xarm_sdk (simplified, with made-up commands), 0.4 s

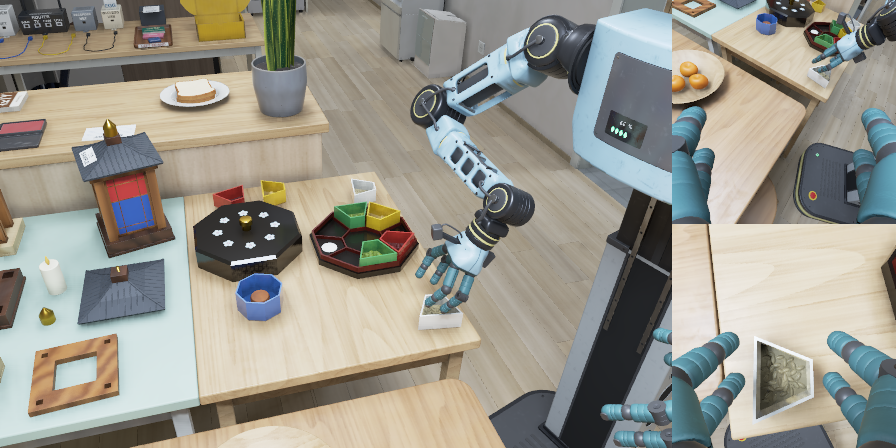R 341 -195 880, 47 -24 -85, -45 -89 0, 65, tips 19 -41 131, 19 40 131, -19 40 131, -19 -41 131. L 422 236 1096, 11 -83 -54, -96 -22 15, 112, tips 19 66 131, 19 -66 131, -19 -66 131, -19 66 131. Base. Camera 944 403 1611, -44 -69 -57, -84 54 0
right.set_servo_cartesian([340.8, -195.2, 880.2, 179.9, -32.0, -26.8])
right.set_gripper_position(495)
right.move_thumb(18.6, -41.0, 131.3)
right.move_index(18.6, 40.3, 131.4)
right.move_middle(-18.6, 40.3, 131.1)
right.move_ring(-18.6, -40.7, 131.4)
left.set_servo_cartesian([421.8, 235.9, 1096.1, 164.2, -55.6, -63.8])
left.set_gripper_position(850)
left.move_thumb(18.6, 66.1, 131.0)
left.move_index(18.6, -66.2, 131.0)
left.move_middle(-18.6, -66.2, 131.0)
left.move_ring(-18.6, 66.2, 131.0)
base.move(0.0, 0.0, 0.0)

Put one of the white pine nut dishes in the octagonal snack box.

right.set_servo_cartesian([340.9, -194.0, 847.7, 180.1, -32.0, -26.9])
right.set_gripper_position(523)
right.move_thumb(18.6, -42.6, 131.3)
right.move_index(18.6, 42.4, 131.4)
right.move_middle(-18.6, 42.4, 131.1)
right.move_ring(-18.6, -42.7, 131.4)
left.set_servo_cartesian([421.8, 235.8, 1096.1, 164.3, -55.6, -63.9])
